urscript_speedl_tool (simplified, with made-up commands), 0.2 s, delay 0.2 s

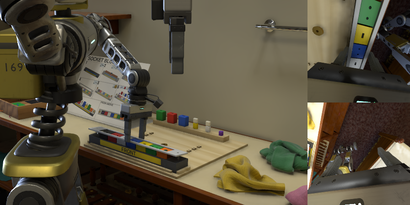R 41 132 835, 0 100 0, 0 0 -100, 110. L -68 505 1510, -8 99 -8, -68 -11 -73, 59. Base. Camera 1361, 0 24 97, 100 0 0

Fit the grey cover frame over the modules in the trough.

right: speedl(in_tool([0.000, 0.000, 0.000, 0.00, 0.00, 0.00]), a=5)
right: rq_move(0)
left: speedl(in_tool([0.005, 0.002, 0.006, 0.18, -0.01, 0.00]), a=5)
left: rq_move(134)
set_base([0.000, 0.000, 0.00])
